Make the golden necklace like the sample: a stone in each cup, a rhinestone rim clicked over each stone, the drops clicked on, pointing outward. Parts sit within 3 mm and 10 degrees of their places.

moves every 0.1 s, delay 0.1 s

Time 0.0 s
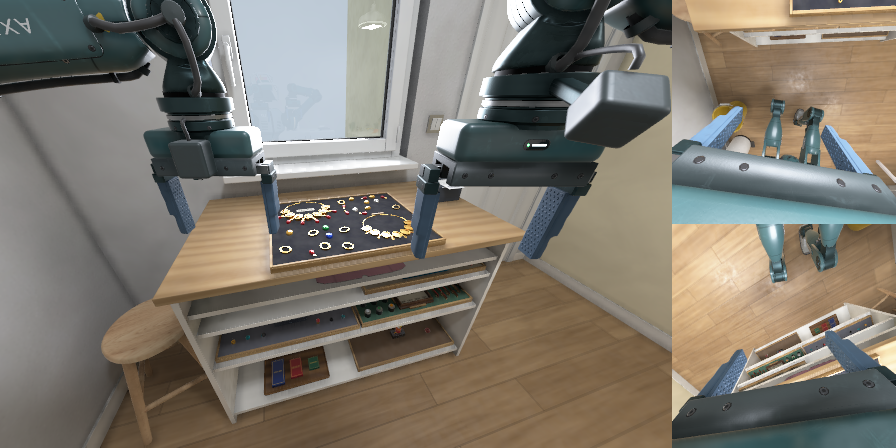C528 R537536300501600499400501501110e605494270 L464540318500600499600499498110e400498280 E501529

hold
R500499500 L500499500
R500495500e500495500 L500495500e500495500
R500489500e500489500 L500489500e500489500
R500483500e500483500 L500483500e500483500
R500480500e500480500 L500480500e500480500
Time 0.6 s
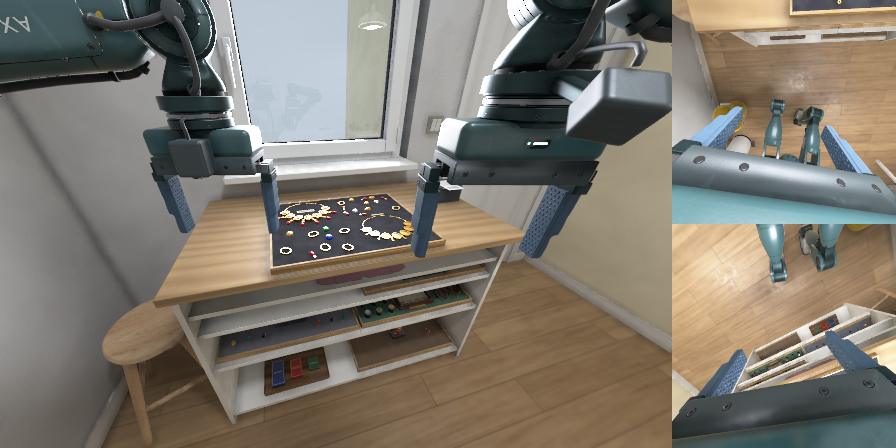C528 R537536300501600499400501501110e605494270 L464540318501600499600499498110e400498280 E501529

R500475500e499478500 L500475500e501478500
R500474500e499478500 L500474500e501478500
R500477500e499478500 L500477500e501478500
R500480500e500479500 L500480500e500479500
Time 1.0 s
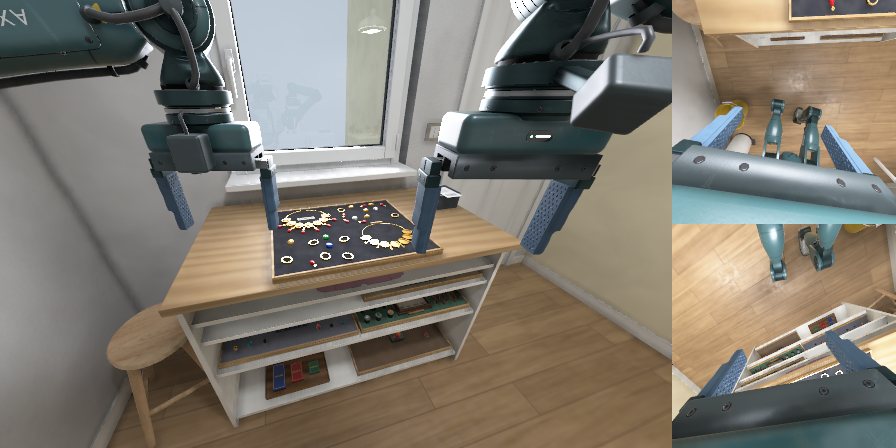C528 R537534300501600499400501501110e604494270 L464538318501600499600499498110e400497280 E501529

R500480500e500479500 L500479500e500479500
R500478500e500479500 L500478500e500479500
R500479500e500479500 L500480500e500479500
R500479500e500479500 L500480500e500479500
